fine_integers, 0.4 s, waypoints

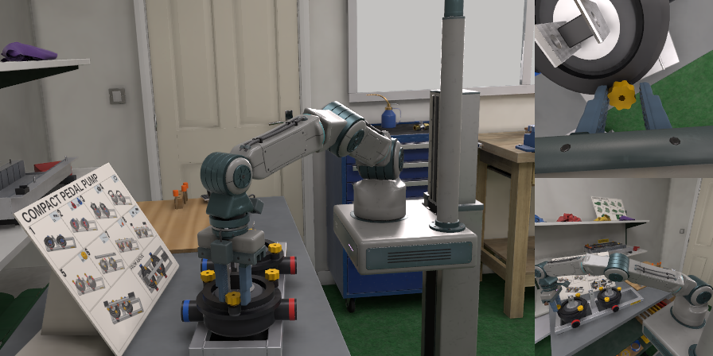R 476 565 976, -1 -1 -100, -88 48 0, 33. Base. Camera 465 1494 1399, -6 -97 -22, -100 7 -4
47603,56530,97574,15998,-26943,38,3308,0,0,0

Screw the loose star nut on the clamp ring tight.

47695,56540,97591,18597,-25191,58,3301,2,0,2
